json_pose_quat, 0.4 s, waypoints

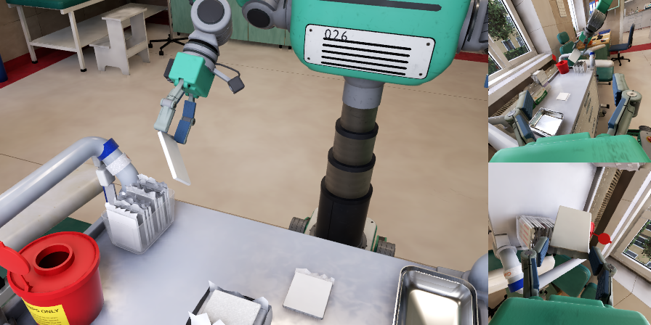R 587 -246 1077, 70 -5 -71, 71 5 70, 68. L 391 270 1157, 45 -89 -7, -89 -44 -7, 116. Base. Camera 1132 122 1443, -77 -32 -55, -39 92 0
{"right": {"position": [0.587, -0.246, 1.077], "rotation": [0.292, 0.643, 0.665, 0.244], "gripper": 0.068}, "left": {"position": [0.391, 0.270, 1.157], "rotation": [0.337, 0.609, -0.405, 0.593], "gripper": 0.116}, "base": [0.000, 0.000, 0.000]}

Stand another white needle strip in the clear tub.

{"right": {"position": [0.601, -0.272, 1.093], "rotation": [0.343, 0.381, 0.849, 0.129], "gripper": 0.058}, "left": {"rotation": [0.336, 0.609, -0.406, 0.592]}}
